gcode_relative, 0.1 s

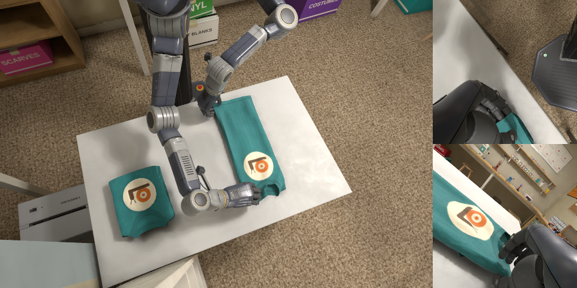R 514 -447 28, 30 25 -92, 62 68 39, 24, tips 15 27 125, 21 66 125, 4 66 125, -13 67 121, -28 68 109. L 235 -192 28, 31 36 -88, 59 65 48, 23, tips 15 -28 125, 21 -66 126, 4 -66 125, -13 -67 122, -27 -69 109. Base. Camera 478 -675 922, -16 35 -92, 87 50 4

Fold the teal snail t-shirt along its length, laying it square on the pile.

T1 G91 G1 X-0.4 Y-0.9 Z2.1 A0.0 B0.0 C0.0 S28.9
T1 M100 (thumb) 0.0 -1.3 0.0
T1 M100 (index) 0.0 1.0 0.1
T1 M100 (middle) 0.0 1.0 0.1
T1 M100 (ring) 0.0 1.4 0.0
T1 M100 (little) 0.0 1.2 0.0
T2 G91 G1 X-0.2 Y-0.8 Z2.0 A0.0 B0.0 C0.0 S28.0
T2 M100 (thumb) -0.1 1.5 0.0
T2 M100 (middle) 0.0 -1.0 0.0
